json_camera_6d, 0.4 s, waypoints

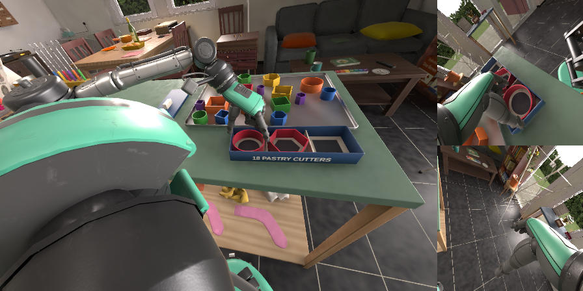R 462 8 -116, 14 70 70, 83 -47 31, 96, tips 15 -12 123, 21 106 124, 4 106 125, -13 107 122, -28 104 102. L 81 -32 438, 14 71 69, -89 -22 40, 64, tips 15 6 125, 15 -101 125, 6 -44 64, -10 -42 57, -22 -41 52. Base. Head 57 40. Camera 355, -14 -70 -70
{"right": {"position": [0.462, 0.008, -0.116], "rotation": [-0.544, -0.536, 0.645, 0.828, -0.468, 0.309], "gripper": 0.096, "thumb": [0.015, -0.012, 0.123], "index": [0.021, 0.106, 0.124], "middle": [0.004, 0.106, 0.125], "ring": [-0.013, 0.107, 0.122], "little": [-0.028, 0.104, 0.102]}, "left": {"position": [0.081, -0.032, 0.438], "rotation": [-0.440, 0.671, -0.597, -0.887, -0.223, 0.404], "gripper": 0.064, "thumb": [0.015, 0.006, 0.125], "index": [0.015, -0.101, 0.125], "middle": [0.006, -0.044, 0.064], "ring": [-0.010, -0.042, 0.057], "little": [-0.022, -0.041, 0.052]}, "base": [0.000, 0.000, 0.000], "head": [0.995, 0.696]}

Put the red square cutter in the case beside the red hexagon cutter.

{"right": {"position": [0.462, 0.008, -0.116], "rotation": [-0.544, -0.538, 0.644, 0.827, -0.472, 0.306], "gripper": 0.096, "thumb": [0.015, -0.012, 0.123], "index": [0.021, 0.106, 0.124], "middle": [0.004, 0.106, 0.125], "ring": [-0.013, 0.107, 0.122], "little": [-0.028, 0.104, 0.102]}, "left": {"position": [0.079, -0.054, 0.435], "rotation": [-0.435, 0.673, -0.598, -0.891, -0.224, 0.396], "gripper": 0.065, "thumb": [0.015, 0.007, 0.125], "index": [0.015, -0.101, 0.125], "middle": [0.006, -0.044, 0.074], "ring": [-0.010, -0.040, 0.064], "little": [-0.021, -0.040, 0.057]}, "base": [0.000, 0.000, 0.000], "head": [0.993, 0.695]}
